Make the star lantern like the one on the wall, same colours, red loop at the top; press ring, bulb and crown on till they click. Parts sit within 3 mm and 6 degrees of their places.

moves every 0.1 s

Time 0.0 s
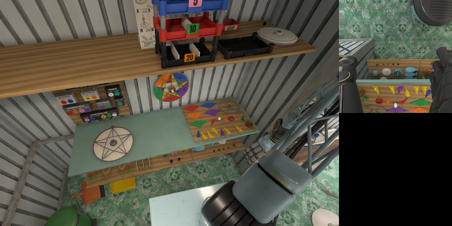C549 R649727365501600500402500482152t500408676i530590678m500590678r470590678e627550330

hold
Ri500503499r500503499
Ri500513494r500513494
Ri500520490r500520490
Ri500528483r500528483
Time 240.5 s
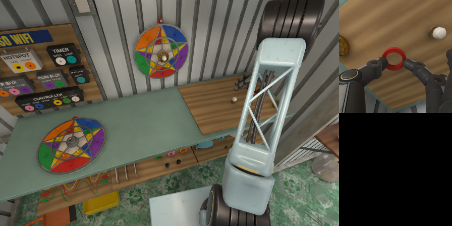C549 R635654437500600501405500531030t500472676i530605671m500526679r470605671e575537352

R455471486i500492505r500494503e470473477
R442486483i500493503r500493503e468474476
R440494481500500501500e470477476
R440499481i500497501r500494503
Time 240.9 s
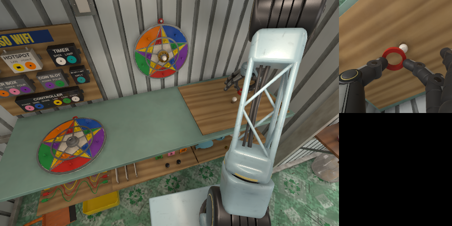C549 R611648430500600501405499531030t500472676i530596675m500526679r470598674e562525342

R439500481i500498501r500496502
R439500481499500502500
R440499481
R440499481
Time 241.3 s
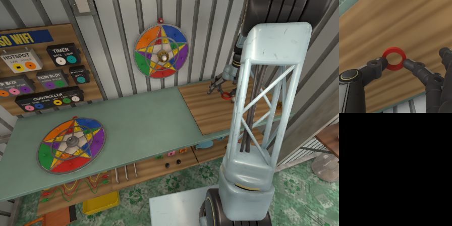C549 R584648421498600501405498531030t500472676i530595676m500526679r470595676e552518331

R439500481500500501500
R440500481500500502500
R440500481
R440499481500499502500
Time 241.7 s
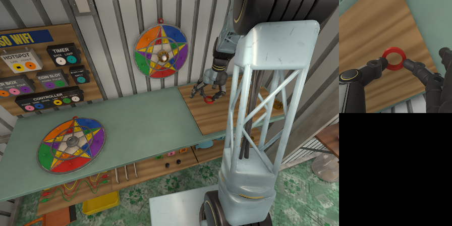C549 R558648413497600502405496531030t500472676i530595676m500526679r470595676e545513321

R440499481e484492480
R440500480500500502500e484494482
R439500481
R440500481500500502500
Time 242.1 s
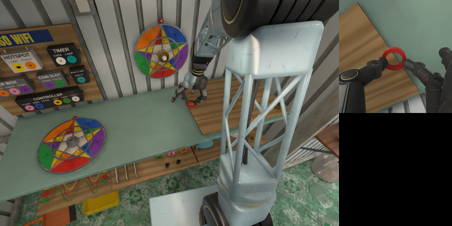C549 R532648405495600502405495531030t500472676i530595676m500526679r470595676e538510312

R440499481
R440500481500500502500
R440500482
R441500481500500502500
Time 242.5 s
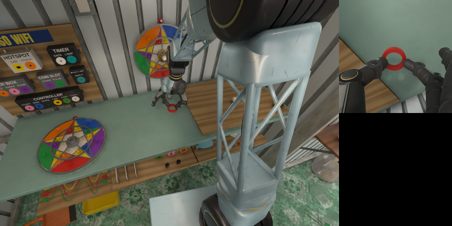C549 R506648397493600503405493531030t500472676i530595676m500526679r470595676e533508307

R440500481
R440500481500500502500
R440500481
R440499481500499502500
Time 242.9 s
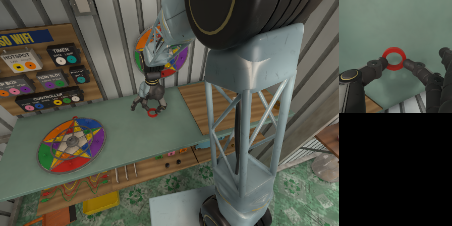C549 R480648389492600503405491531030t500472676i530595676m500526679r470595676e527509305

R440499481501499502500
R440500481501500502500e487504503
R440500481500500502500e488505508
R441500482500500502500e487506510
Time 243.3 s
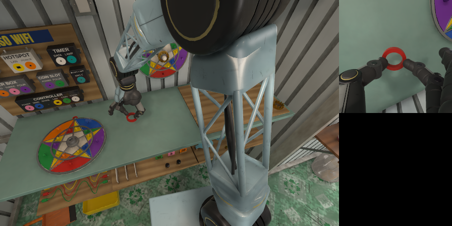C549 R453648381490599504405489531030t500472676i530595676m500526679r470595676e520511306

R440500481500500502500e486507511
R440500481500500502500e485509513
R440500482500500502500e485510515
R440500481e483512517
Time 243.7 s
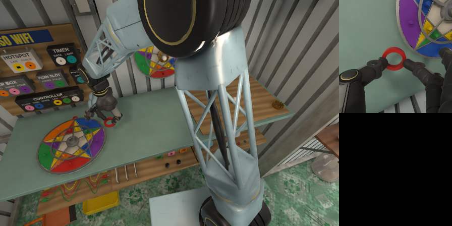C549 R427648373489599504406488531030t500472676i530595676m500526679r470595676e513515312

R440499481501500502500e482514518
R440500481e480516519
R440500481500499502500e478519523
R440502481e476523526
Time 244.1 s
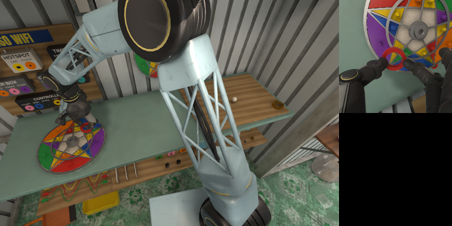C549 R401648364488599504406487531030t500472676i530595676m500526679r470595676e504522320

R442505482500500502500e475527528
R450516485e475529528
R461525488e477530527
R479527493e485523519
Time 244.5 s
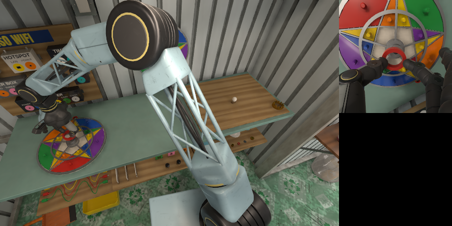C549 R381656358487599504406486531030t500472676i530595676m500526679r470595676e493535332

R494523498e492512510
R501513500
hold
hold
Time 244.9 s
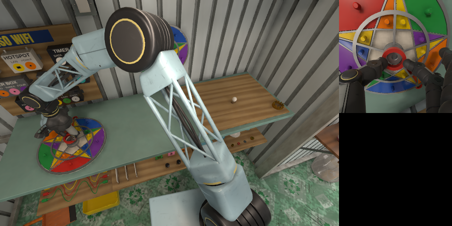C549 R381661358486599504406486531030t500472676i530595676m500526679r470595676e490538335

hold
hold
hold
R501502500501500500500
R501504500e501503504
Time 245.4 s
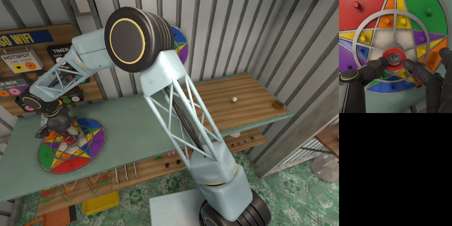C549 R381662358486599505406485531030t500472676i530595676m500526679r470595676e490538335

R500504500e501504505
R501503501e500502503
R499501500e498501501
R497501501e497503501
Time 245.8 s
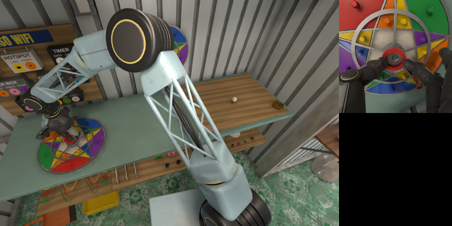C549 R381663359486599505406485531030t500472676i530595676m500526679r470595676e490539336

R496502501499500497500e494509505
R497502500498500494500e491514509
R497503501498500491500e488520514
R498503502498500491500e487523515
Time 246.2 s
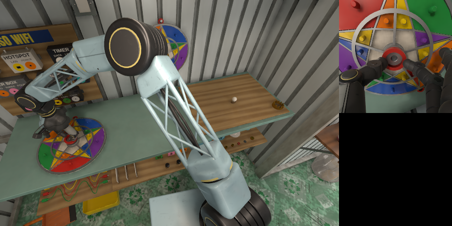C549 R379664359496600503405495531030t500472676i530595676m500526679r470595676e486545340

R498502501498500494500
hold
hold
hold
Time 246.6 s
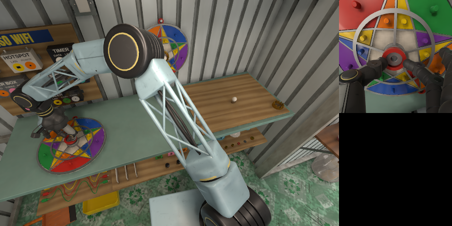C549 R379664359499600501405499531030t500472676i530595676m500526679r470595676e484548342

hold
hold
R501502500
R500505500
R500506500
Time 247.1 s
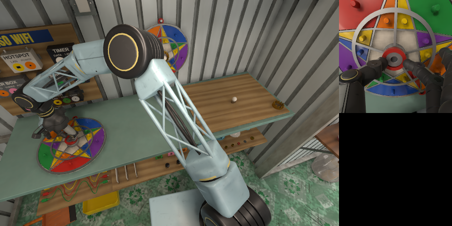C549 R379666359499600501405499531030t500472676i530595676m500526679r470595676e484549342

R500506500
R501506500
R500509500
R500511500
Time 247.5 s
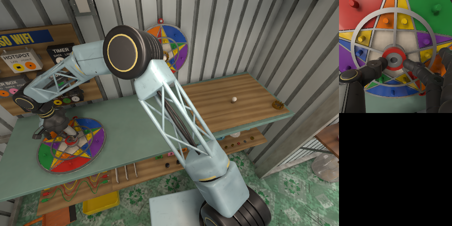C549 R379666359499600502405499531030t500472676i530595676m500526679r470595676e483549343

R501512500
R501513500
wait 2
R501508500
R501504500
R501501500
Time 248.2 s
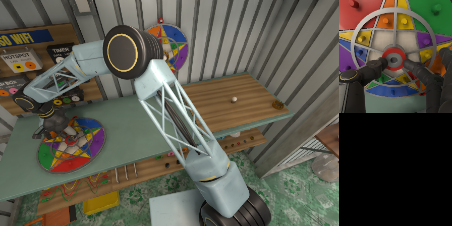C549 R379666359499600501405499531030t500472676i530595676m500526679r470595676e484549342

R501499500
R501498500
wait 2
Rt500518494i500503499m500472489r500502499
R500499500t500508497i500514492m500486494r500514493
R500500500t500496500i500521488m500502499r500524486
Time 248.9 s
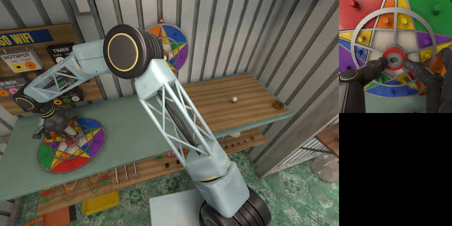C549 R379666359499600501405499531030t500472676i530599674m500526679r470599674e484549342

Rt500492500i500521487m500508499r500522486
Rt500491501i500517487m500509500r500516487
R501501500t500492500i500510491r500507494
Rt500497500i500505496m500502500r500505496
